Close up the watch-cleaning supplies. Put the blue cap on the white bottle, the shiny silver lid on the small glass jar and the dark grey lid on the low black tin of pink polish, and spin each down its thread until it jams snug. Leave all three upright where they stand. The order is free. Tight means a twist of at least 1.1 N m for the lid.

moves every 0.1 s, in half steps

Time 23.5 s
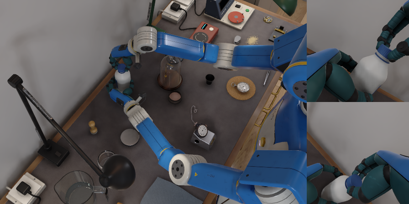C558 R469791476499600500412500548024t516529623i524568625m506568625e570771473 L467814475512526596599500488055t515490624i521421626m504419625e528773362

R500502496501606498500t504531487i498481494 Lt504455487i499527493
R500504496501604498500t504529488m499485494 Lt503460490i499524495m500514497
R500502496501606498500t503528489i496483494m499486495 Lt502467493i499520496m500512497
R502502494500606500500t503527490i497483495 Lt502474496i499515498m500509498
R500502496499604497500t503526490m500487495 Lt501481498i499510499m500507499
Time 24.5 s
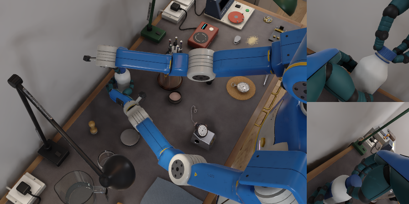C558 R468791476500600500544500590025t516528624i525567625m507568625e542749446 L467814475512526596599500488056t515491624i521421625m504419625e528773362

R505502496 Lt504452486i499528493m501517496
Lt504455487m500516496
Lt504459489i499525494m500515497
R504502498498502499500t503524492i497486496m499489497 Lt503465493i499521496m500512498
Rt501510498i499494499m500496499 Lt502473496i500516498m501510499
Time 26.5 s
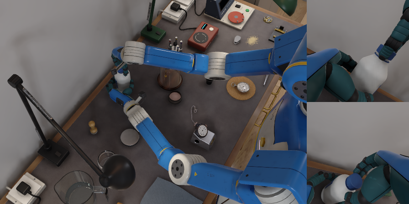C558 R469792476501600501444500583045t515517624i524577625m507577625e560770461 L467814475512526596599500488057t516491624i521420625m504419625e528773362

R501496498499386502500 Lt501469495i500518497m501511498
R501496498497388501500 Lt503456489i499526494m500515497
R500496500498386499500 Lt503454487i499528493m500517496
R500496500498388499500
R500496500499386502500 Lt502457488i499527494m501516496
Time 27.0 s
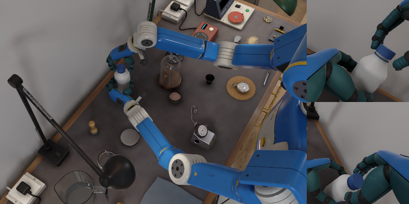C558 R469792476501600501401501515045t515517624i524577625m507577625e570771474 L467814475512526596599500488054t516489625i521420625m504419625e528773362

R498494499499386502500 Lt502461490i499524495m501514497
R498494499497396501500t500507500i500493500m500493500 Lt501468493i500520496m500512497
R498492499497432501500t500511500i500488500m500488500 Lt500474496i500516498m500510498
Rt500511500i500489500m500488500 Lt500479497i500512498m500508498
Rt500503500i500499500m500498500 Lt500482498i499510499m500507499
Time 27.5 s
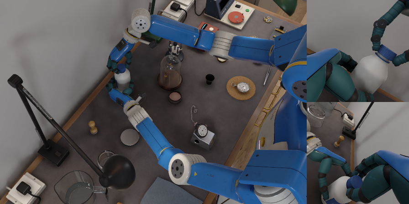C558 R468792476500600500414500450028t515524624i524566625m507568626e567762479 L467814475512526596599500488056t516491625i521420625m504419625e528773362

Rt501516496i499495498m499494497 Lt500482498
Rt503531488i498488495m499486493 Lt500475496i499514498m500509498
R499496497500508500500t504537483i498482494m499481491 Lt502464492i500521496m501513497
R499496497500538500500t503528489i498487496m499484493 Lt503454487i500528493m501516496
R501498498500570500500t502525491i498486496m499483494 Lt503454486i499529493m501517496
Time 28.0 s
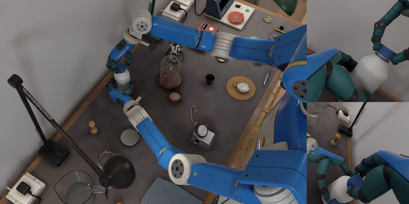C558 R468792476500600499407500462024t516528623i524566624m506569625e567764479 L467814475512526596599500488055t516489624i521420625m505419625e528773362

R502498497502592501500i498487496 Lt502456487i499528493m500516496
R502498497502598501500t502526490 Lt502460490i499526495m500515497
R502500497500598500500 Lt502465493i499522496m500513498
R501500498500598500500t501526491m500484494 Lt501472495i499517497m500511498
R501500498500598500500t501524492i498489497m500485494 Lt501479497i499512498m500508499
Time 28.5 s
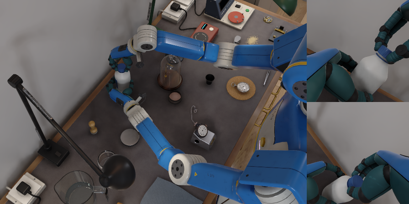C558 R468792476500600500408500538024t515528624i524565624m505569625e570771474 L467813475512526596599500488055t515490625i521420625m504419625e528773362

R501500498501594498500t502529489i498486496m500482493 Lt501484498i500509499m500506499
R500500500501576498500t503534486i498483495m500480492 Lt501485499i500507499
R501500498501556498500t504538482i497481493m500478490 Lt502477498i500511499m500508499
R503500499500542500500 Lt503466494i499518497m500511498
R503500499500540500500t505536483i497484494 Lt504453487i499527494m500516497
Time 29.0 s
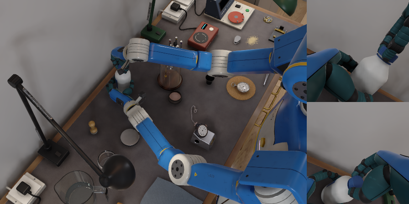C558 R468792476499600500440500580023t512528623i524564624m507569625e563771465 L467813475512526596599501488056t514491624i521421625m505419625e528773362

R503500499500540500500t506536484m498479491 Lt505452486i499528493m500517496
R503500499501540498500t507534485i498486495
R503500499501540498500t509533486m498479491 Lt506456488i498525494m500515496
R503500499501540498500i498487496 Lt505462491i498521495m500513497
R503500499498540499500t510532487 Lt505470495i498516497m500511498
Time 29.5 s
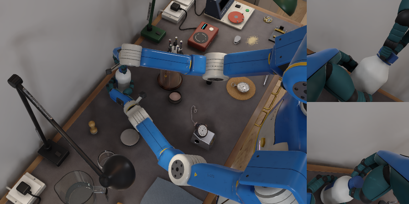C558 R468792476500600501468499595023t510528623i524563624m507569625e558769459 L467813475512526596599501487055t513490624i521421625m505419625e528773362

R503500499498540499500i497488496m499480492 Lt505477497i499512498m500508499
R503500499498540499500 Lt505482498i499508499m499506499
R503500499500540500500t511531488i497489496 Lt505484499i499507499
R503502499500540500500t512530488 Lt505481498i499509499
R503500499498538499500t513530489 Lt506469495i499516497m500510498
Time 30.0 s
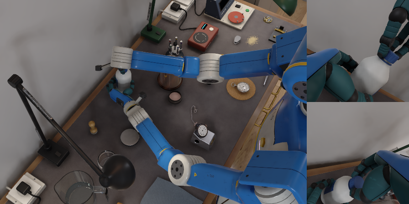C558 R468792476499600501496499600023t509528623i524563624m507570625e552764454 L467813475512526596599501487057t514492624i521420625m504419625e527773361

R502500497498526499500t514530489m498480492 Lt507456489i499525495m500514497
Lt507451486i499528493m500516496
Lt508452486m500516496
R503500499498502499500t515530488i498491497 Lt508455487i498526493m500515496
Lt508460491i498523495m500514497
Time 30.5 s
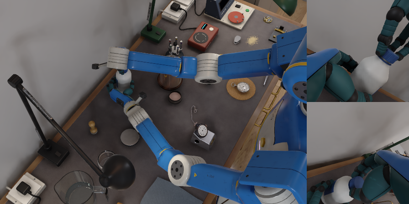C558 R468792476500600501506499600023t510528623i523562624m507570625e549761452 L468813475513526596599501487055t514490624i521421625m504420625e527773361

Lt507467493i498519496m500511497
R504500498t515529489m498481492 Lt507474496i499514497m500509498
Rt508515496i499496499m499490497 Lt507482499i499509499m500506499
Rt499500500i500501500m501500500 Lt507484499i499507499m500505499
Rt500498500i500502500m500502500 Lt507482499i499508499
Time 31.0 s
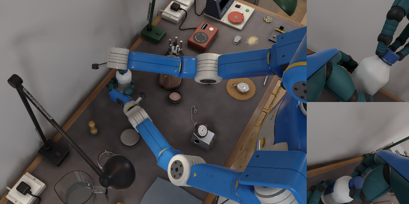C558 R468792476500600501507499600026t509527624i524563624m508571626e549761452 L467814475513526596599501487057t515492624i521421625m504420625e527773361

Rt500496500i500504500m500504500 Lt507472496i499513498m500508498
Rt503488500i500512501m499509500 Lt507460492i499520496m500511498
Rt504489500i500515501m499509499 Lt508451486i499527494m500515497
Rt504493501m499504500 Lt506451485i499528493m500515496
Rt503499501i500503501m500498500 Lt503456488i499527494m500514497
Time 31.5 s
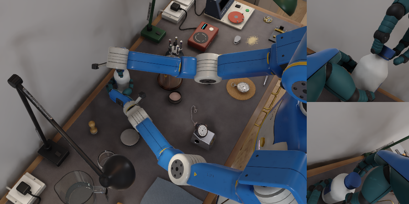C558 R468793476500600500507500600049t513515624i524579625m506580625e549761452 L467814475512526596599500488054t520489624i520420625m504420625e528773362

R501490498i500499500 Lt500479497i500513498m500507499
R501480498 Lt499501500i501500500m501500500
R501470498 Lt499503500i501498500m501497500
R503462499t501500500 Lt500504500i500496500m501496500
R503466499 Lt499509500i500489500m500488500
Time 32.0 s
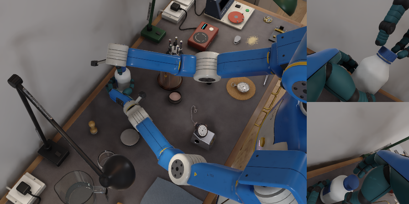C558 R468787476500600500507500600046t515516625i524577625m507578626e549760452 L467814475512526596599500488063t519494625i520416625m504416625e528773362

R503478499 Lt498509500i500489500m500489500
Lt497505500
R501496498 Lt498500500i501498500
hold
L503494492t499499500
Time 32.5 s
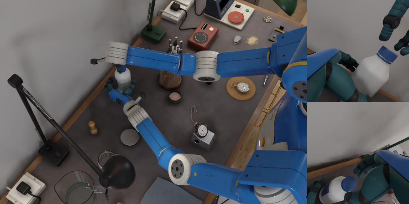C558 R468786476500600500507500600046t515516625i524577625m507578626e548759452 L467814475512526596599500488079t516501625i521407625m504407625e528773362

L502486471t499499500
L498476444t499500500
L493468417497504501500
L493466415496510502500t500503500i500497500m500497500
L501472432492520502500
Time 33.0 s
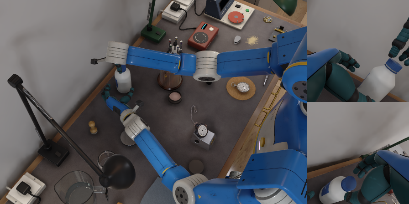C558 R468786476500600500507500600046t515516625i524577625m507578626e548759452 L466809461515528595599501484082t515502625i521405626m504405625e531783347

L507482455489526502500e410444421
L505492463485526502500e419438441
R504492498500498500500 L504496460483528504500i500499500m500499500e455464459
R511476490500494500500 L509490456482534505500
R522468476500486500500t500499500i500501500m500501500 L513484461486536508500m500499500
